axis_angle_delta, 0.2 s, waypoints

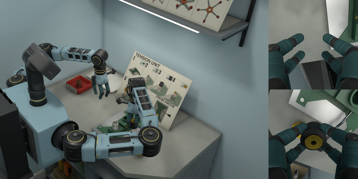R 458 -137 927, 0 0 -100, 81 59 0, 20, tips 20 -17 130, 19 19 130, -19 19 130, -19 -18 130. L 462 135 941, 3 -1 -100, -14 -99 1, 32, tips 19 24 131, 19 -24 131, -19 -24 131, -19 25 131. Base. Camera -365 -979 1954, 57 59 -58, 75 -66 6

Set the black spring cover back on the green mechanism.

right position: -1.3 4.7 -0.2; rotation: 0.00 0.01 1.00 7.0; gripper: 0.5; thumb: -0.3 2.5 -1.2; index: 0.8 -3.8 -2.5; middle: 0.8 -3.9 -2.7; ring: 0.9 3.7 -2.4
left position: 1.2 6.2 0.7; rotation: 0.11 0.13 0.99 5.6; gripper: 3.2; thumb: 0.0 0.1 0.0; index: 0.0 -0.1 0.0; middle: 0.0 0.0 0.0; ring: 0.0 0.0 0.0
base: 0.0 0.0 0.0
